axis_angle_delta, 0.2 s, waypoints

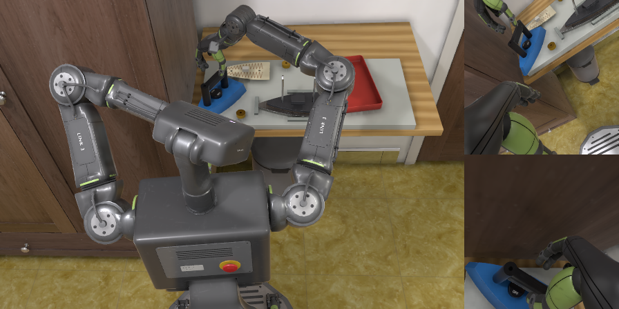R 551 -26 160, 0 1 -100, 60 80 1, 45, tips 15 17 124, 23 77 126, 6 77 125, -10 40 66, -21 40 59. L 230 -6 132, -12 0 -99, -99 0 12, 96, tips 15 12 123, 21 -106 124, 4 -106 125, -13 -107 122, -28 -104 102. Base. Camera -554 -101 1074, 64 3 -77, -4 -100 -7

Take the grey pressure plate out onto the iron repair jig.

right position: 0.0 0.0 0.4; gripper: 4.5; thumb: 0.0 0.0 0.0; index: 0.0 0.0 0.0; middle: 0.0 0.0 0.0; ring: 0.0 0.0 0.0; little: 0.0 -0.1 0.1
left position: 0.0 0.0 0.0; rotation: 0.49 -0.86 -0.17 0.1
base: 0.0 0.0 0.0
